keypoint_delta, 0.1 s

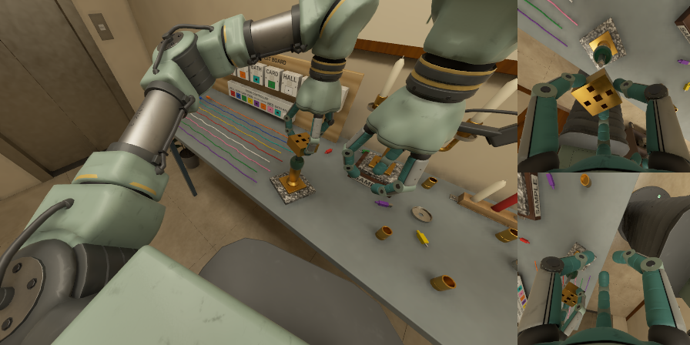R 198 227 203, 3 100 5, -82 5 -57, 32, tips 0 -25 146, 20 12 146, -21 12 146. L 120 266 357, -3 100 0, 91 3 42, 51, tips 0 25 145, 33 -19 146, -34 -19 146. Base. Camera 495, 0 73 68, 100 0 0

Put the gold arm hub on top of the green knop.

R500500500503499501496500496t500499500i501500500m499501500 L505501497486500495514501507t500498499i480504494m520504494 B500500500
